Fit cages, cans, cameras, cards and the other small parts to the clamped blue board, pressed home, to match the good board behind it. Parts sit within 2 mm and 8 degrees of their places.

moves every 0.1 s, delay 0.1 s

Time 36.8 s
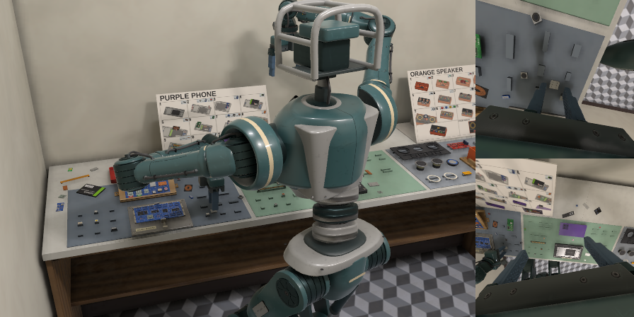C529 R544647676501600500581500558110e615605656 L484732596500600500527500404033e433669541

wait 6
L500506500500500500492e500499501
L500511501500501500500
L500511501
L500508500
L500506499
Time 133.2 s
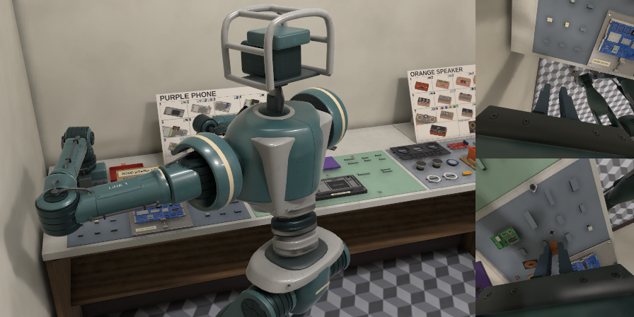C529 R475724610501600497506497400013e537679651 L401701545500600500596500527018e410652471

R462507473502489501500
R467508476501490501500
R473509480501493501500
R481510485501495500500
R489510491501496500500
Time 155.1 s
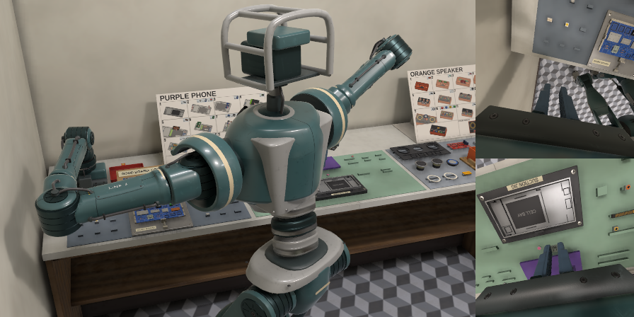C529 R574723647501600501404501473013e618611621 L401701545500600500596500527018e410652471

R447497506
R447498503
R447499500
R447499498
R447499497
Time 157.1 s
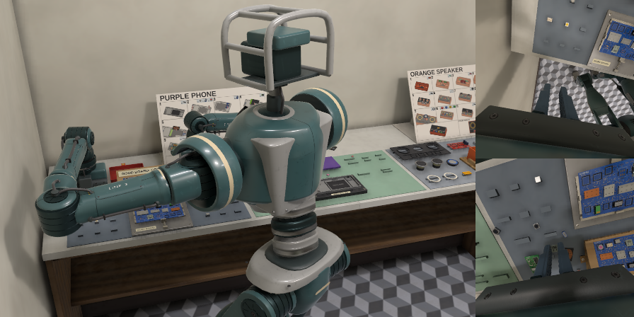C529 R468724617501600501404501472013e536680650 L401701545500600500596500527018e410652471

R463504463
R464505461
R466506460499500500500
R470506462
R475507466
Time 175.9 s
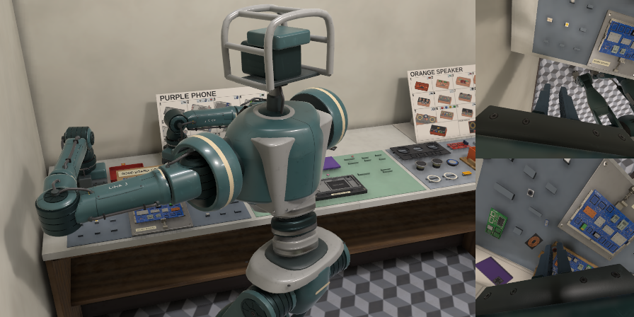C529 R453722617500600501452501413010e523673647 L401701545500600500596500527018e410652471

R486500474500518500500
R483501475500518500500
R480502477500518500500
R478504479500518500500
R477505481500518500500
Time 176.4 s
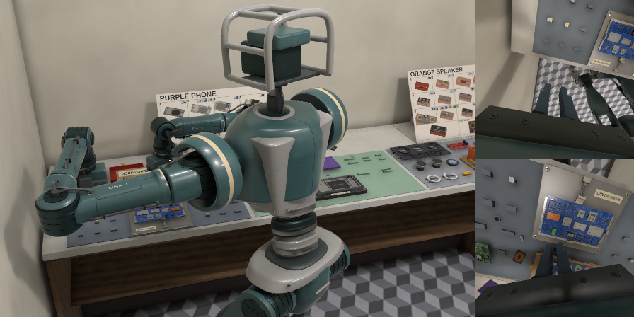C529 R444723603501600501425501433010e512675638 L401701545500600500596500527018e410652471

R476506484500518500500
R475507486500518501500
R477509488500516501500
R480510491500515501500
R485511495500512500500
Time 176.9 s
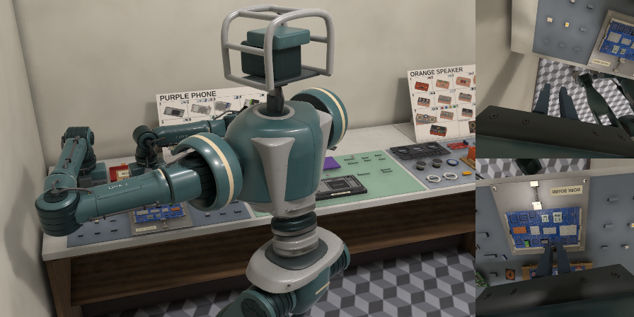C529 R432727596501600501408501460010e501675626 L401701545500600500596500527018e410652471

R490512497500509500500
R495510499500506500500
R498508500
hold
hold
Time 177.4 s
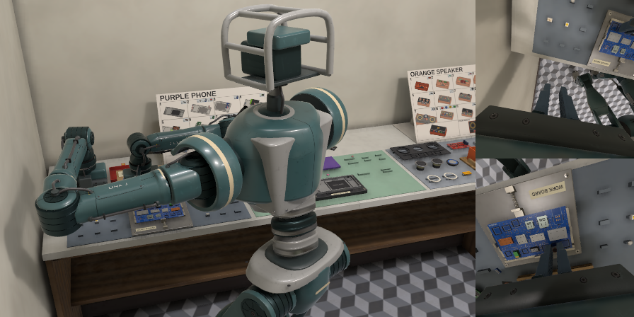C529 R428732595501600501404501472010e498676620 L401701545500600500596500527018e410652471

hold
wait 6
R500502500
R500503500499501500500
R501504500
R501504500
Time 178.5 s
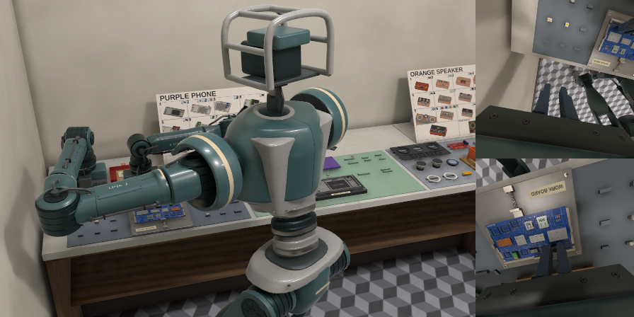C529 R428733595501600500404501472010e498677620 L401701545500600500596500527018e410652471

R500504500
R500503500
R500503500
R500504500
R500505500
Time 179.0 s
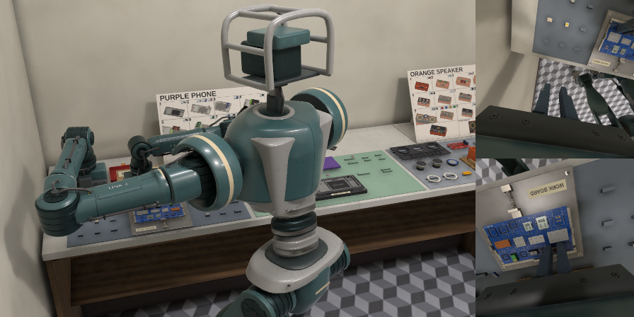C529 R428734595501600500404501472010e499677620 L401701545500600500596500527018e410652471

R500507500
R500509500
R500511500
R500512500
R500513500
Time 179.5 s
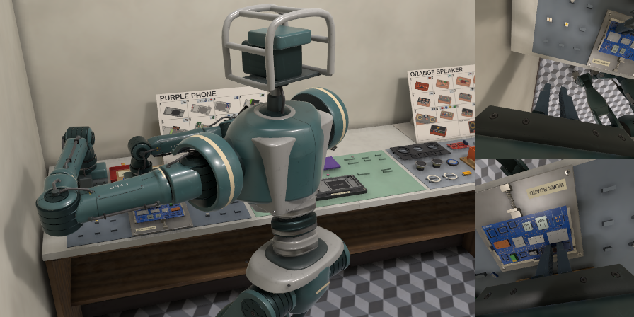C529 R428735595500600500404500472010e499677619 L401701545500600500596500527018e410652471

R500514500
R500513500
R500510500
R500507500
R500504500
R500502500
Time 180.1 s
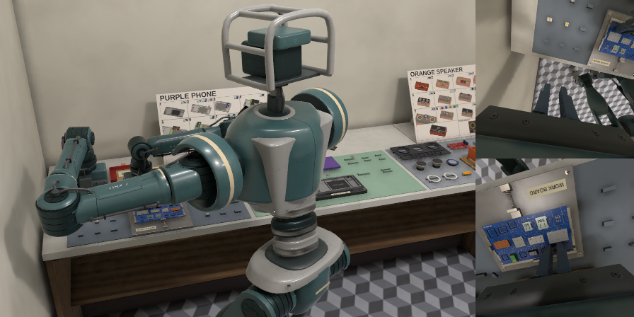C529 R428735595501600500404501472010e499678619 L401701545500600500596500527018e410652471

hold
hold
R500501500
R500500500
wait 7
R500499500
R500499500500499500500
hold
hold
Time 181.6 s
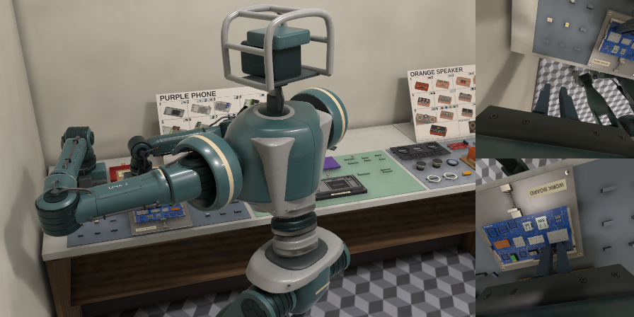C529 R428734595501600500404501472010e499677620 L401701545500600500596500527018e410652471

hold
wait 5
R500501500500500500510
R500501500500500500504
hold
R500499500
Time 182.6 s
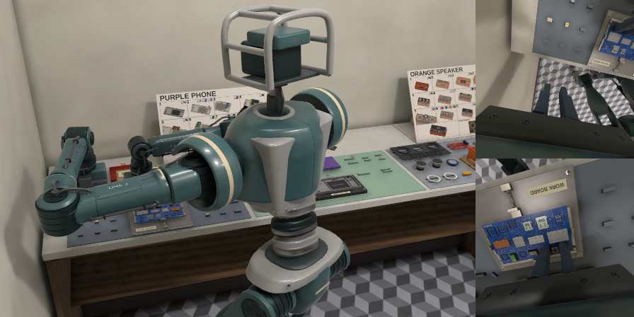C529 R428735595501600500404501472016e499677620 L401701545500600500596500527018e410652471

R500498500
hold
hold
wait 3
R500497500
R500494500
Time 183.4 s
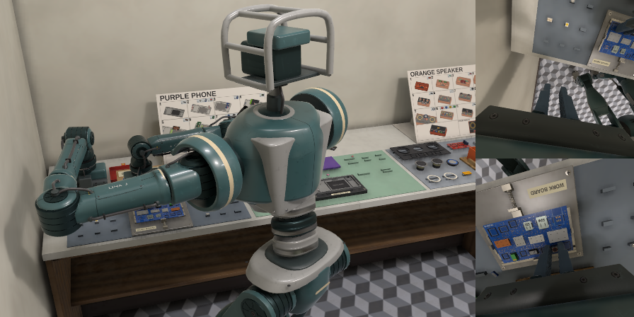C529 R428734595501600500404501472014e499677620 L401701545500600500596500527018e410652471

R501491500500498500500
R503490500500494500514
R506489502500491500500
R509488503500489500500
R515489504500486500500
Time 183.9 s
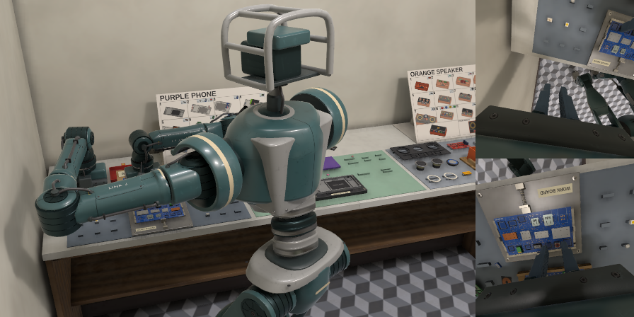C529 R430729595501600500407500463028e499676622 L401701545500600500596500527018e410652471

R519490505500483500500
R522492507500482500500
R524493507500482500500
R525495507500481500500e518503519
R525496507500481500500e518503517
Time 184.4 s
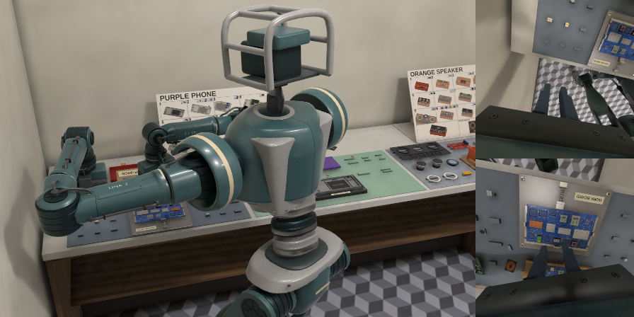C529 R441724598500600500423500436028e506675632 L401701545500600500596500527018e410652471

R525497507500481500500
R525497507500481500500
R525498507500481500500
R525498507500481499500
R525498507501481499500
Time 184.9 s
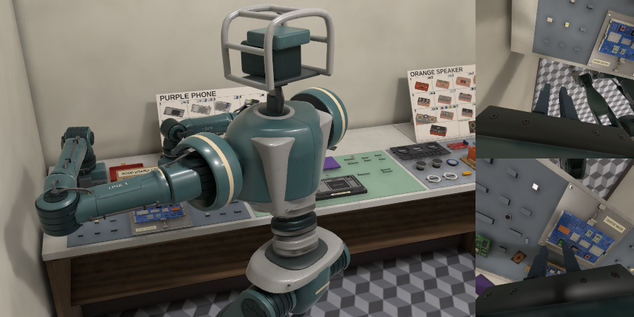C529 R454722602500600500451500413028e516675641 L401701545500600500596500527018e410652471

R525499507501481500500
R526499507500481500500
R526499507500481500500
R525500507500481500500
R525501507500481500500
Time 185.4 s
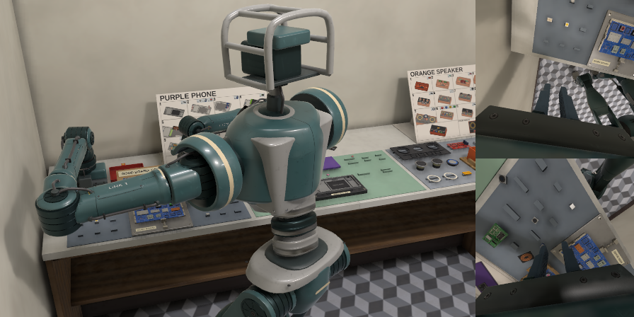C529 R468722606499600501484501401028e527674649 L401701545500600500596500527018e410652471

R525501507500481499500
R525501507500481499500
R525501507500481500500
R525501507500481500500
R526502507500481500500
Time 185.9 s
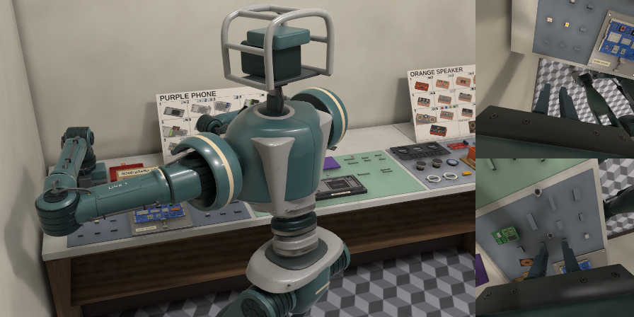C529 R481722609499600500520501402028e540672654 L401701545500600500596500527018e410652471

R525503507500481500500
R525504507500481499500
R525504507500481499500
R525505507500481500500
R524506507500482500500
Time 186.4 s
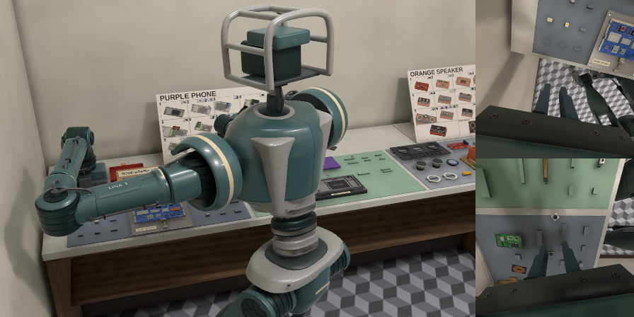C529 R495724613500600500553500415028e554670658 L401701545500600500596500527018e410652471

R522507506500483500500
R518508505500485500500
R514510504500487500500
R509510503500490500500
R505509501500494500500
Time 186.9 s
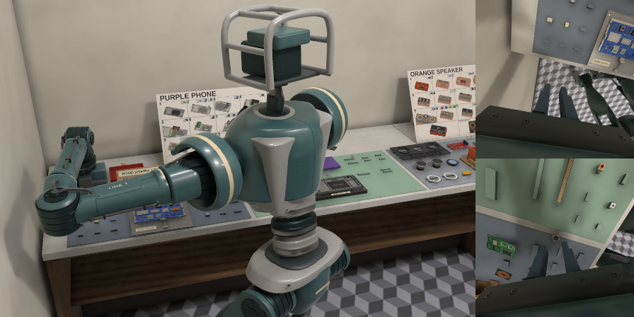C529 R505728616499600500574500433028e566668658 L401701545500600500596500527018e410652471

R501507500501497500500
R500504500
R500501500500499500500
hold
hold
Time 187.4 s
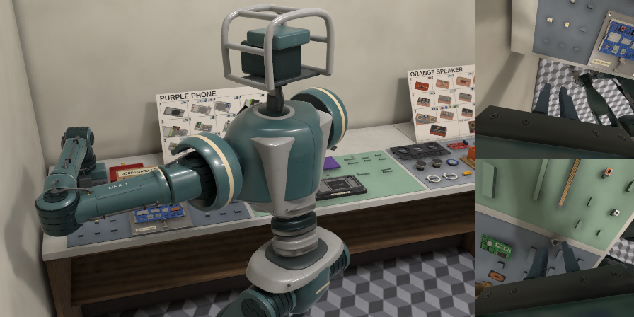C529 R506731616499600500578500437028e568669658 L401701545500600500596500527018e410652471

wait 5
R501506501500500499492
R501512501500499499500
R501512500
R501508500
R500506500
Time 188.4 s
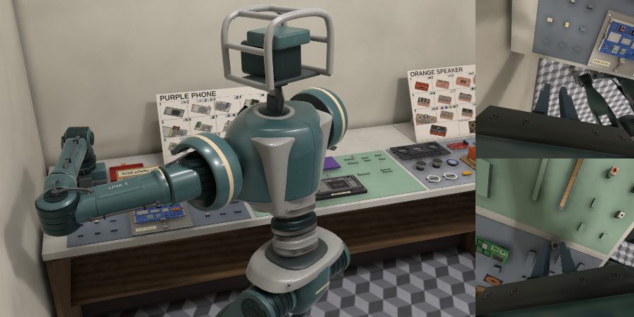C529 R506734616500600500578500437020e568671658 L401701545500600500596500527018e410652471

R500505500
R500504499
R500503500
R500502500
hold
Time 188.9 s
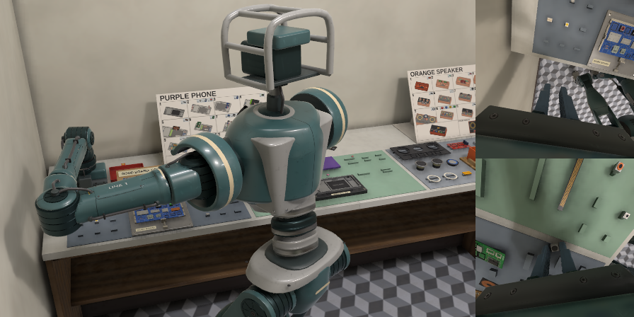C529 R506737616500600500578500437020e568672657 L401701545500600500596500527018e410652471

hold
R500500500500500500480
hold
hold
hold
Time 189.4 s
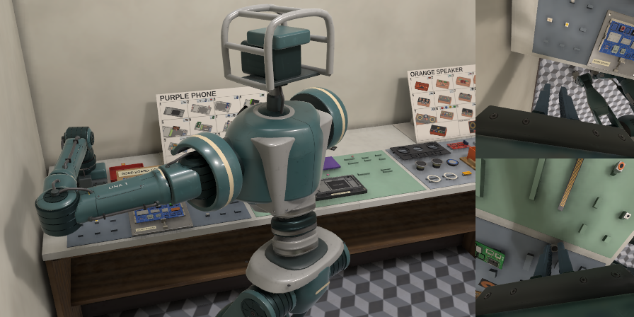C529 R506737616500600500578500437013e568672657 L401701545500600500596500527018e410652471

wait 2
R500497500
R500494500
R499488500500501500500
R496483499500502500500
R488480497500504500500
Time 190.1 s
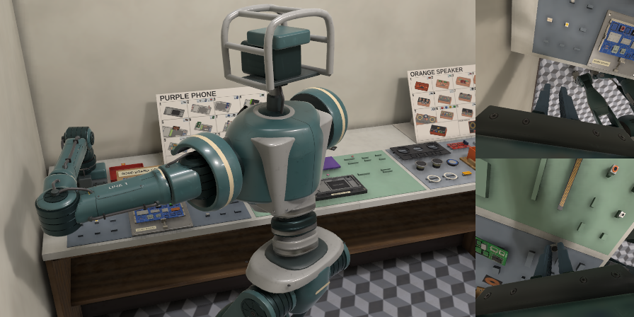C529 R506733616500600500577500437013e568671658 L401701545500600500596500527018e410652471

R478480494500506500500
R467482490500507500500
R459486488500508500500
R453490487500509500500
R450492487500510500500e448500489
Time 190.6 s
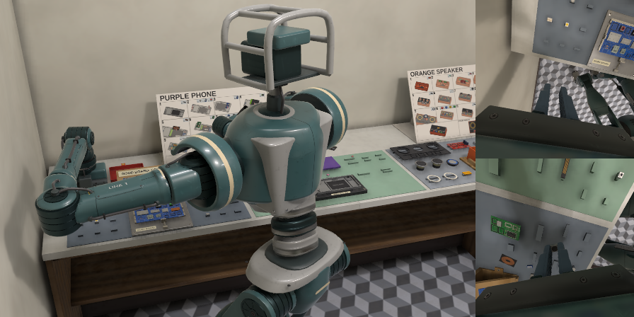C529 R490724612501600500569500428013e552670658 L401701545500600500596500527018e410652471

R449494486500510501500e450499486
R448496486500510501500
R448498486500511501500
R448499486500511501500
R448501486500510501500
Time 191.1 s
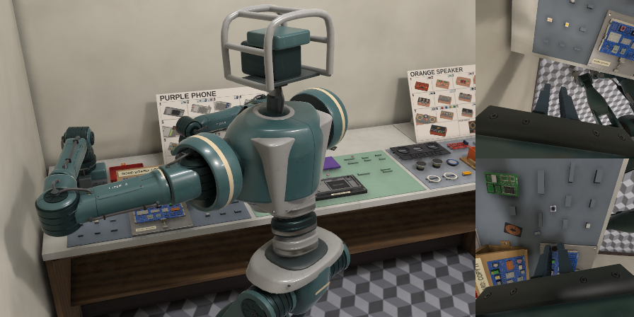C529 R460722604501600501552500415013e521670646 L401701545500600500596500527018e410652471

R448502486500510501500
R448504486500510501500
R449506486500510501500
R454508488500509501500
R459510490500508501500
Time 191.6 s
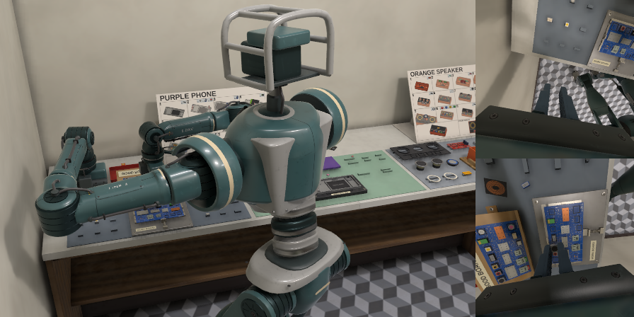C529 R435724597501600500537500407013e504669632 L401701545500600500596500527018e410652471

R468513493500507501500
R477516495501505501500
R488515498501503501500
R495511499
R499506501
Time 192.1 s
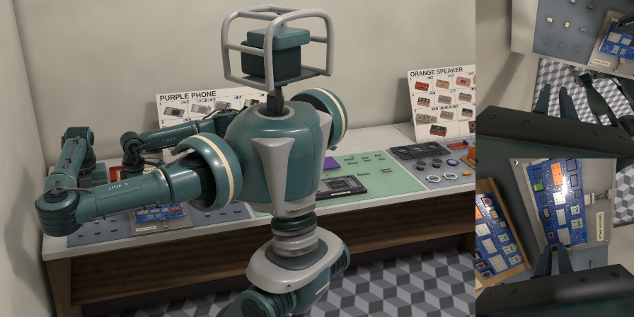C529 R423730593500600501528501404013e494669617 L401701545500600500596500527018e410652471

hold
hold
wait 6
R500502501
R500503501
R500504501
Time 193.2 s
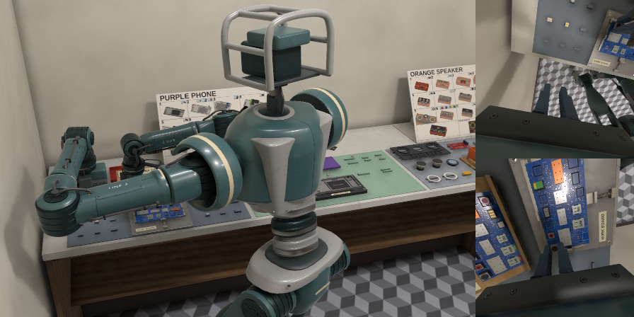C529 R423732594500600501528501404013e494670616 L401701545500600500596500527018e410652471

R500504500
R500504500
R500503500
R500503500
R500504500
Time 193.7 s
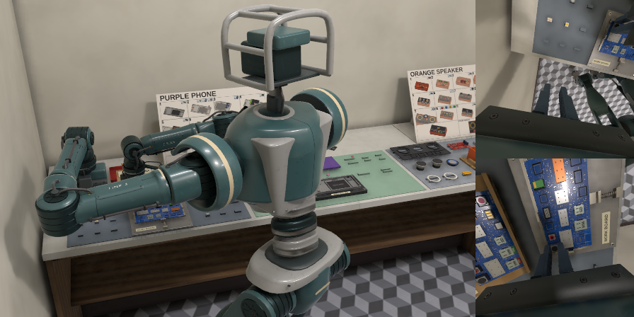C529 R423734594500600501528501404013e494671616 L401701545500600500596500527018e410652471

R500505500
R500508500
R500509500
R500511500
R500513500
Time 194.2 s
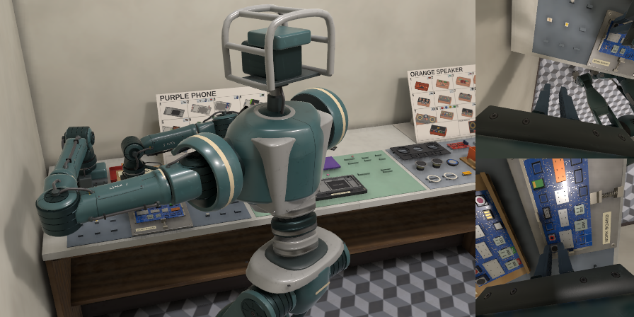C529 R423734594500600501528501404013e494671616 L401701545500600500596500527018e410652471

R500514500
hold
hold
R500510500
R500507500
R500504500
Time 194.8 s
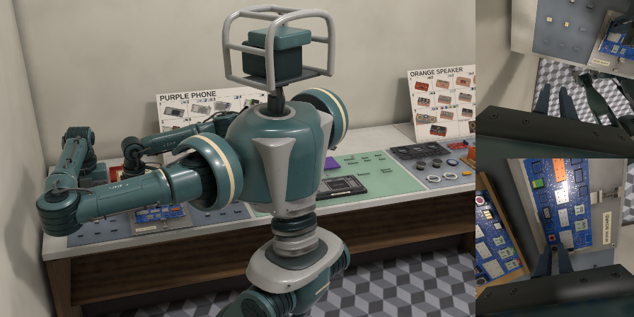C529 R423734594500600501528501404013e494671615 L401701545500600500596500527018e410652471

R500502500
hold
hold
R500501500
R500500500
R500499500
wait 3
R500500500
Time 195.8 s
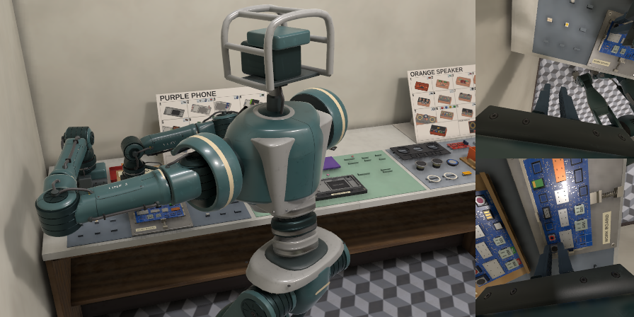C529 R423734594500600501528501404013e494671616 L401701545500600500596500527018e410652471

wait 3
R500501500500500500510
R500501500500500500504
hold
R500499500
hold
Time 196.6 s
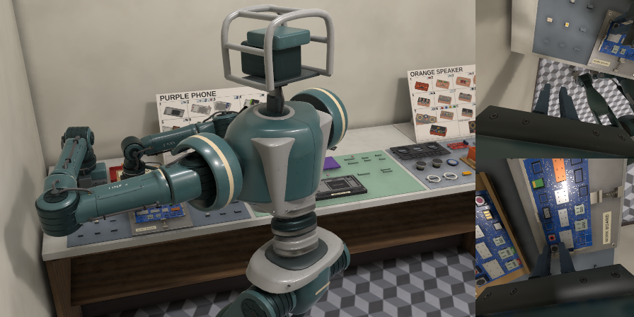C529 R423734594500600501528501404017e494671616 L401701545500600500596500527018e410652471

R500499500
hold
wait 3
R500497500
R501493500
R505489502500498500500
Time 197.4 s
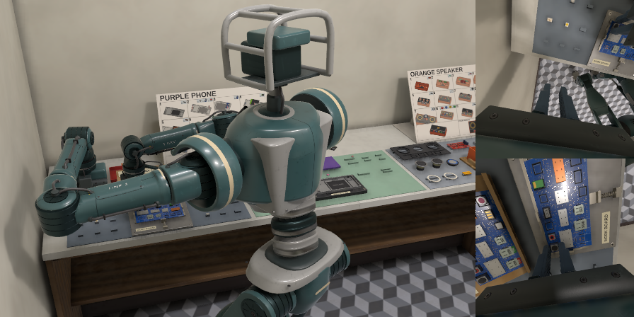C529 R423733594500600501528501404017e494671616 L401701545500600500596500527018e410652471

R510486504500494500508
R518486508500491500500
R527487510500489500500
R536489514500486500500
R542491516500484500500
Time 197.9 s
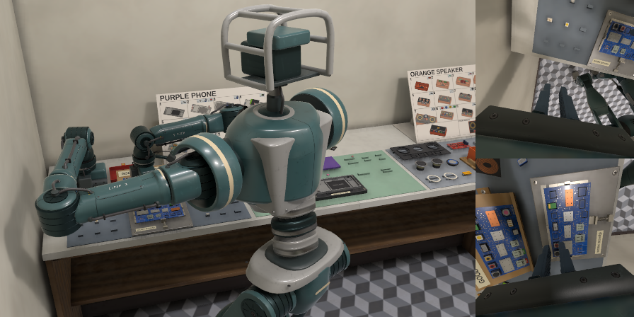C529 R432726597499600501542501409021e499669626 L401701545500600500596500527018e410652471

R547493518500483499500
R549495519500482499500e539503534
R550496519500481499500
R551498519500481499500
R551498519500481499500
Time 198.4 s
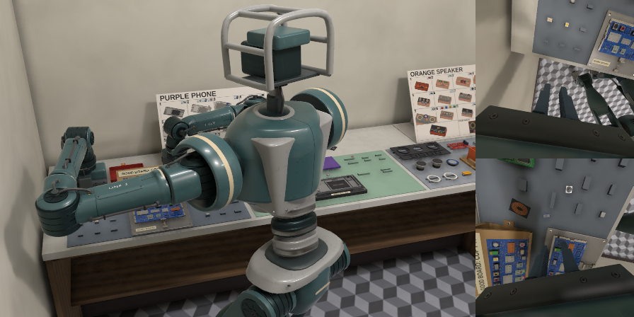C529 R457723607499600501569501427025e519669645 L401701545501600500596500527018e410652471

R551499519500481499500
R551500519500481499500
R551501520500481499500
R551501520500481499500
R550501519500481500500
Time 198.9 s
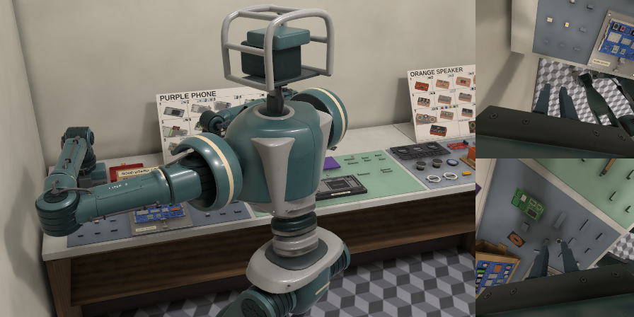C529 R484722617499600500589501455025e545667657 L401701545501600500596499527018e410652471

R550502519500482500500
R550502519500482499500
R550503519500481499500
R551504519500481499500
R550505519501482499500
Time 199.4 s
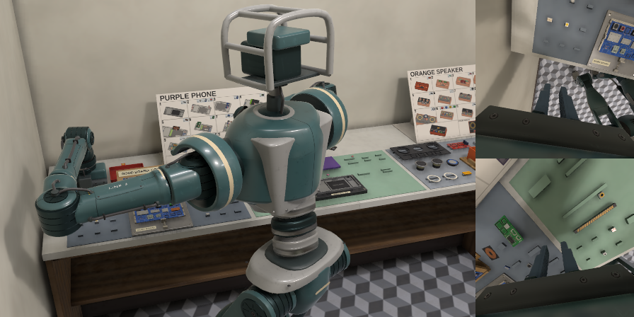C529 R511723627499600500599501488025e576662659 L401701545501600500596499527018e410652471

R549506519501482499500
R545508518500483500500
R540510516500484500500
R532512512500487499500
R523512509500490499500
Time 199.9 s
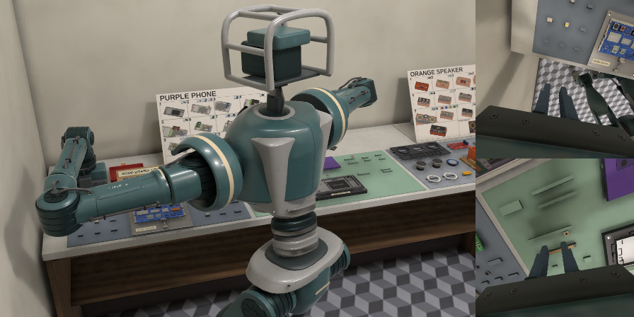C529 R535727636499600500598501519025e606653647 L401701545500600500596500527018e410652471

R513512505500494500500
R506510502500497500500
R501506501
hold
hold
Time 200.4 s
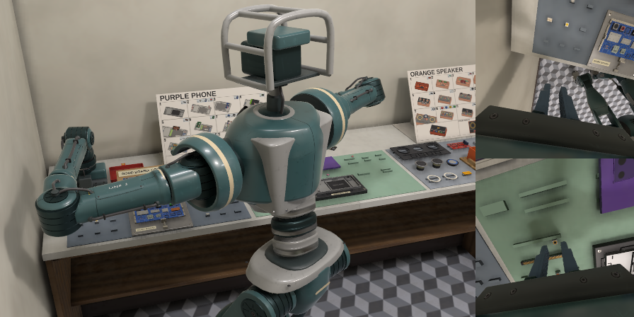C529 R540732638500600500596500527025e611651643 L401701545500600500596500527018e410652471

hold
hold
R500500500500499500500
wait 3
R500504500501499500492
R501508500501497500500
R501510499500496500500
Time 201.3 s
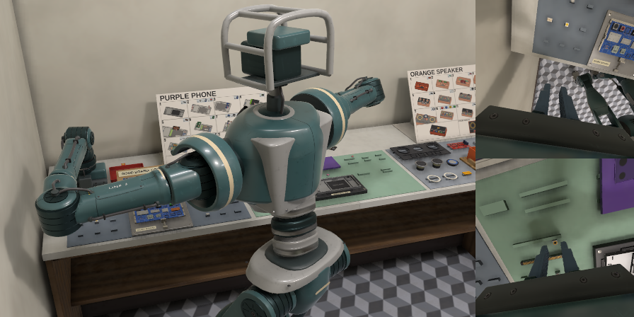C529 R540732638500600500596500528023e610652644 L401701545500600500596500527018e410652471

R501509499500496500500
R501508500
R501506501500499500500
R500505500
R500505500
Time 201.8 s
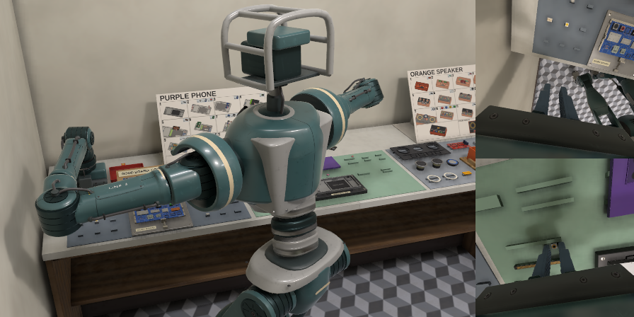C529 R540737638500600500594500533017e609653644 L401701545500600500596500527018e410652471

R500505500
R500504500
hold
hold
hold
R500502500
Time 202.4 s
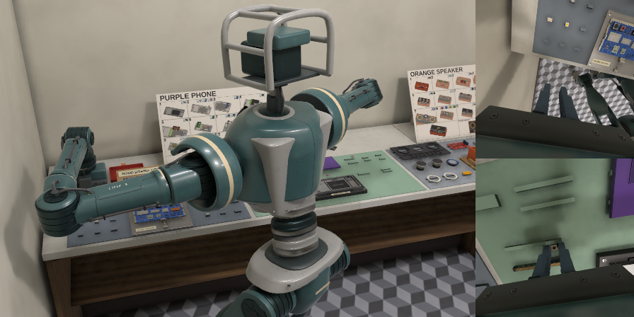C529 R540738638500600500594500533017e609653645 L401701545500600500596500527018e410652471

R500501500
R500500500
R500500500500500501483
hold
hold
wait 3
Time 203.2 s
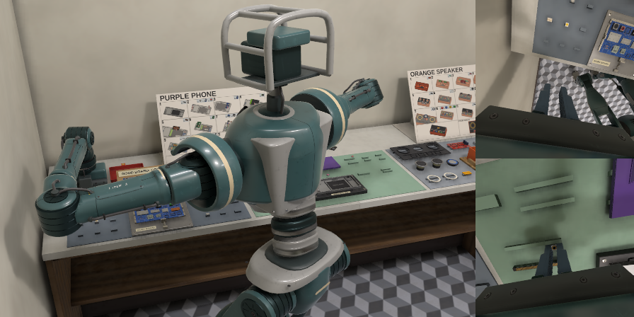C529 R540738638499600500594501533010e609653644 L401701545500600500596500527018e410652471

R500498500
R499495501
R497491503
R494490506
R487493512
R481498517
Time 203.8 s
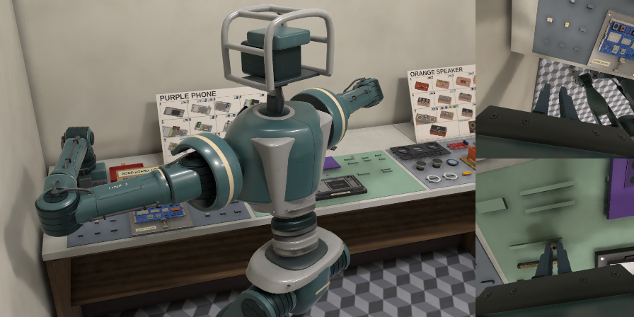C529 R539735639499600500594501533010e609653644 L401701545500600500596500527018e410652471

R480503518
R484508515
R490509509
R496508503500500500500
R500505501
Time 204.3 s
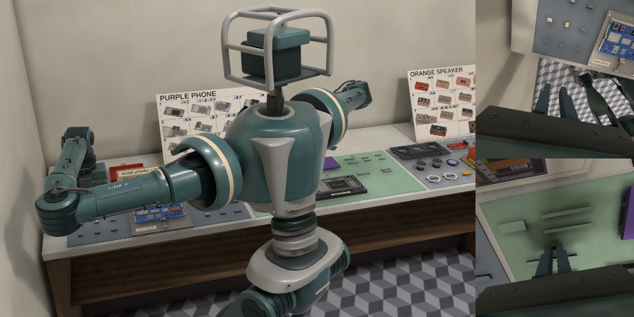C529 R531737647499600500594501533010e602657649 L401701545500600500596500527018e410652471

R500502500
hold
hold
R500500500500500500510
R500500500500500500507
hold
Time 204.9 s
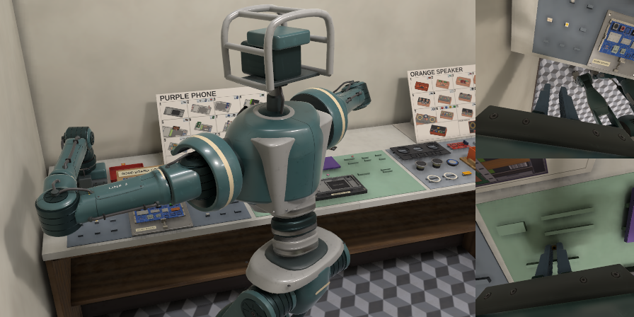C529 R531738647500600500594500533012e601657650 L401701545500600500596500527018e410652471

hold
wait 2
R500498500
R500495500
R500490500
R499486501500500500508
